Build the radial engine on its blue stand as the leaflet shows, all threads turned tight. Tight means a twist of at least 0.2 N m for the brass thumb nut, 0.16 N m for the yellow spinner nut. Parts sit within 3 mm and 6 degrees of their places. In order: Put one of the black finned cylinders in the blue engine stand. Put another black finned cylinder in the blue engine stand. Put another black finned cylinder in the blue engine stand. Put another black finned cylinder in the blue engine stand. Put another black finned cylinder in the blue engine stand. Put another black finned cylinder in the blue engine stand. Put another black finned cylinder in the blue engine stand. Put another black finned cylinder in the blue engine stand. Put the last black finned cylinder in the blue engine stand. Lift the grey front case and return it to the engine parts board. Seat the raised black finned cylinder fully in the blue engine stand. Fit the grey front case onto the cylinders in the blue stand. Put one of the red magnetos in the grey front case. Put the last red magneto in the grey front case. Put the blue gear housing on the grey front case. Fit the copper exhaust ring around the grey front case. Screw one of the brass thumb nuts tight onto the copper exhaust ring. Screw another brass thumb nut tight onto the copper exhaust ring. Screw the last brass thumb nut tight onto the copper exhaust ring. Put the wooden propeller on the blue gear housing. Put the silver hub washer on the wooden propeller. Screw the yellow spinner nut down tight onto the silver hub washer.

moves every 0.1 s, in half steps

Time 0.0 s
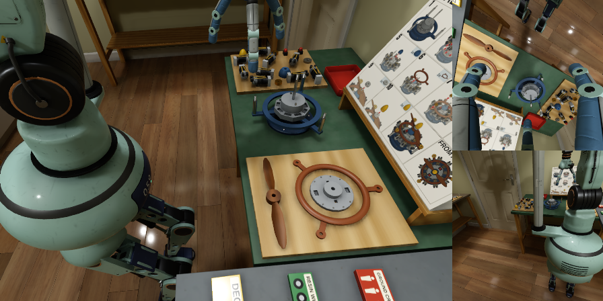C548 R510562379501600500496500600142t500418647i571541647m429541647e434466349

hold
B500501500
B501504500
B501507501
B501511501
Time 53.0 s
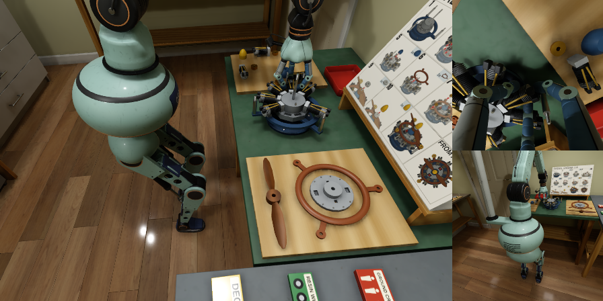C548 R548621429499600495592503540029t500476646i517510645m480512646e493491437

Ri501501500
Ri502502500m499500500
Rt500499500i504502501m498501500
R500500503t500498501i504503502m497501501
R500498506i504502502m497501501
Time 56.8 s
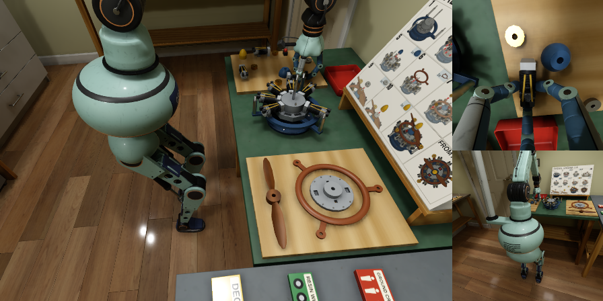C548 R563629453500600500553499585024t500479646i518511647m484509646e503503446

Rt500518491i477486486m520489487
R500498500t500514494i482488490m515492492
R500488500t500513494i484488491m513493493
R500474500
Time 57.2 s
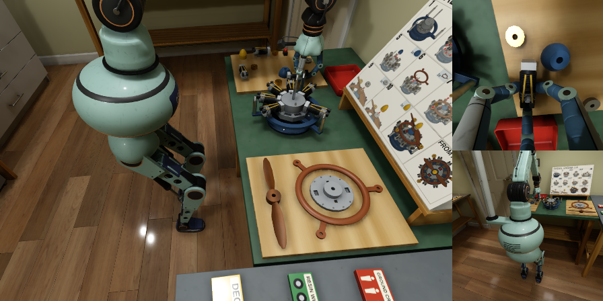C548 R563628453500600500553499585021t500480646i516511646m485508644e503502446

R501454493
R502434480500498500500
R504424455
R508426429499496501500
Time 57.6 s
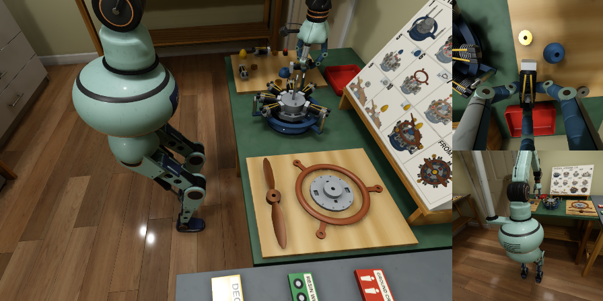C548 R564615448501600500552499585021t500480646i516511646m485508644e497495444

R510442409500492503500t500514493i483487489m514492492
R513460400500492503500t500516492i480485488m517491491
R513480398501492501500t500519490i478484485m519490488
R513494398500492500500t500517492i480485487m517491490
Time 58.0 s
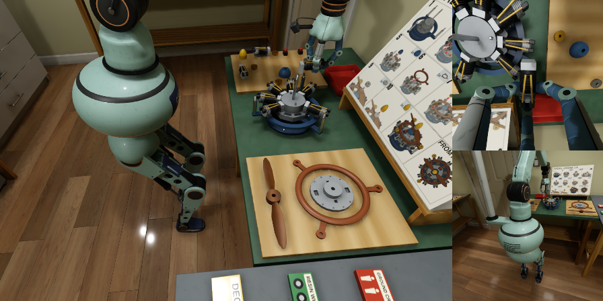C548 R566605427499600501547499588021t500480646i516511646m486508644e495493434

R511506405499494501500t500515493i482486489m514492492
R511514417499496501500t500514493i483486489m513493493
R506526446500496500500t500513494i484487490m512493494
R503534470
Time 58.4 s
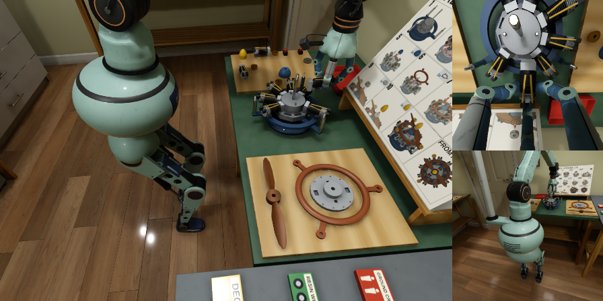C548 R568609409498600501544499590021t500480646i516511646m486508644e498497426

R500524489
R500508497
hold
hold
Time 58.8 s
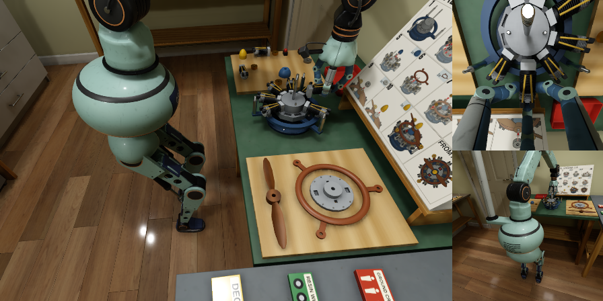C548 R568612408499600501543500590021t500480646i516511646m485508644e499499425

R500512500496498504500
R500524500495496506500
R501530499496496504500
R501528499
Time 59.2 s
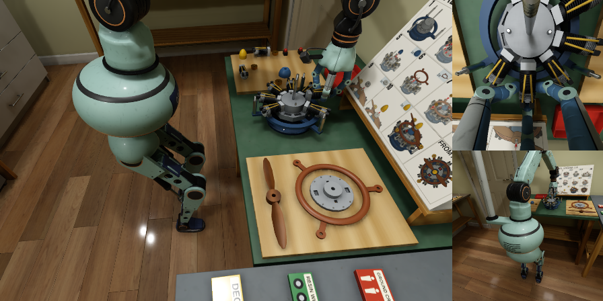C548 R568617407495600498541504591021t500480646i516511646m485508644e502502426

R500524500
R499520501
R499516501i485486490m512494494
R497512500
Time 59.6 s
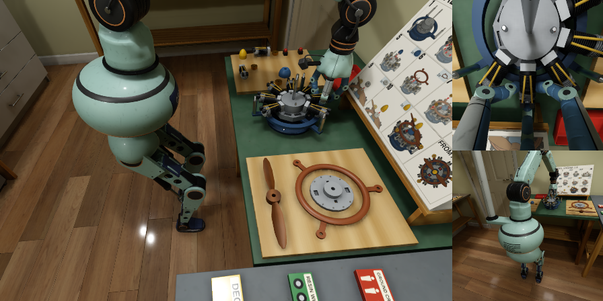C548 R568621408495600498541504591021t500480646i516510646m485508645e504504425

R499506499
hold
R500500500
hold
Rt500511495i488490493m509495495
Rt500504499i496496498m503498499
Rt500499500i501500500m499501500
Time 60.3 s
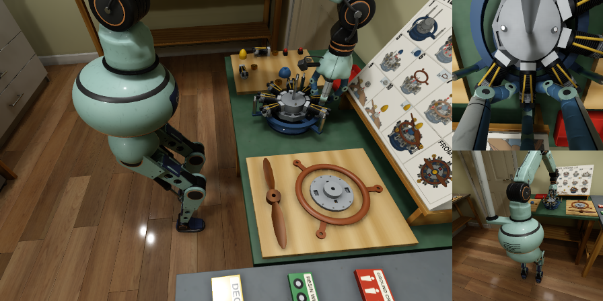C548 R568621408495600498541504591022t500479646i517511646m485508645e504505425

Rt500497500i503501500m497502500
Rt500495500i504502500m496503500
hold
Rt500498500m496502500
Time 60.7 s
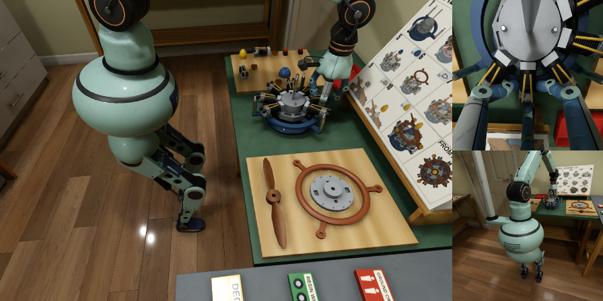C548 R568621408495600498541504591030t500475646i520512646m482510645e504505425

Rt500499500i502501500m496502501
Ri502501500
R503498500
hold
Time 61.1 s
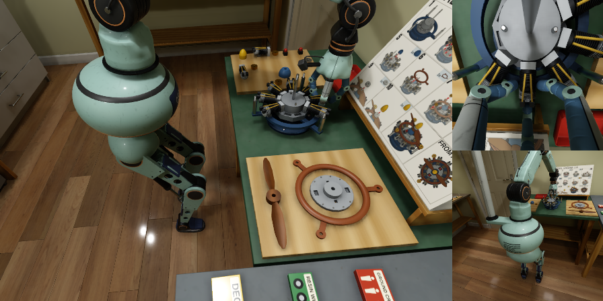C548 R568621407495600498541504591035t500474646i522514646m478512646e504505425

R506498500m499501500
R510498501t500499500
R507498501i501500500m498501500
Rm499501501
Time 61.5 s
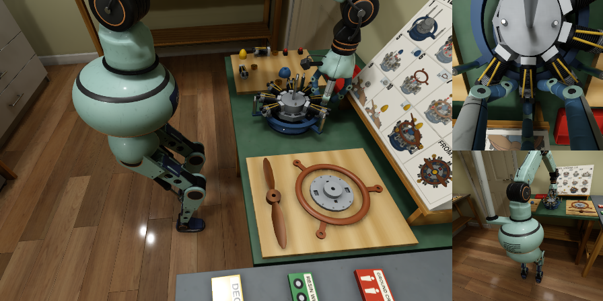C548 R569621408495600498541504591037t500473646i523514646m477513646e504505425

hold
hold
R500488500
R500472500
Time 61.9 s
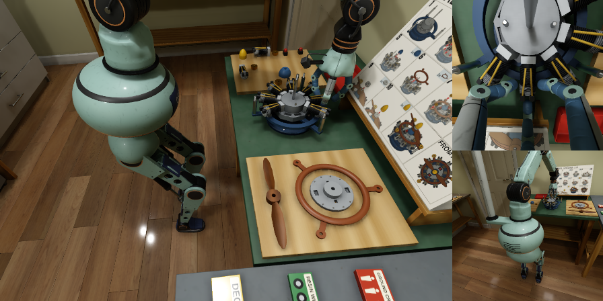C548 R569619408496600498541504591038t500473646i524514646m476514647e504505425

R497450503500502500500
R493434513500504500500m501499499
R485436535500510500500m500499500
R471452558500518500500m500499500
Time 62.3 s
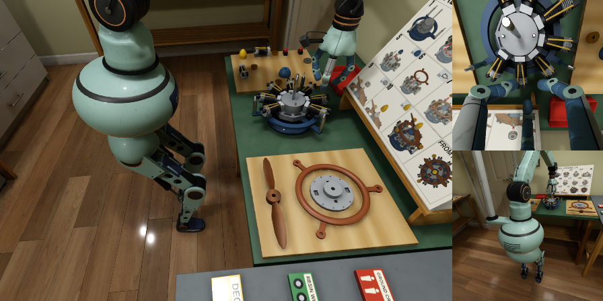C548 R567606413496600498547503588038t500473646i524514646m477513646e498497428

R461474578499526499500m500500501
R455490594499530499500m500501500
R452498600500530500500
R452500600500532500500
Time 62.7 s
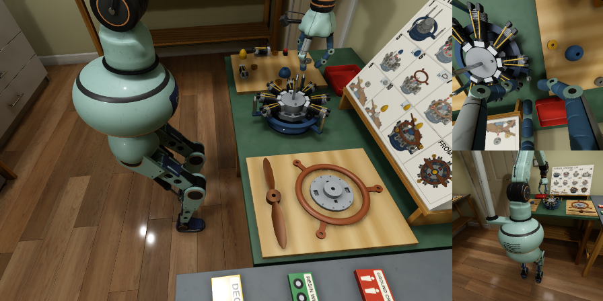C548 R557604433497600498565503576038t500473646i524514646m477514647e490489437

R453500598501532499500
R452500600501532499500
R452500600500532500500
R452500600500532500500
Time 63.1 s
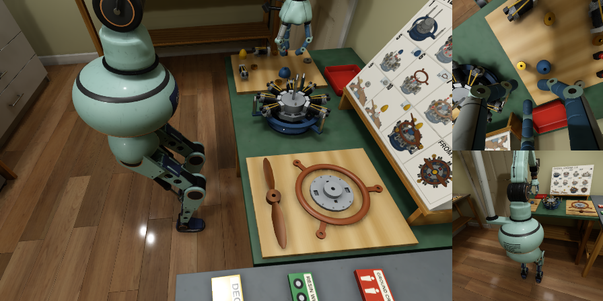C548 R547604455498600498582503558038t500473646i524514646m477514647e484484445

R452500600501532499500
R455500597501530499500
R453502598501530499500
R452506600501532499500
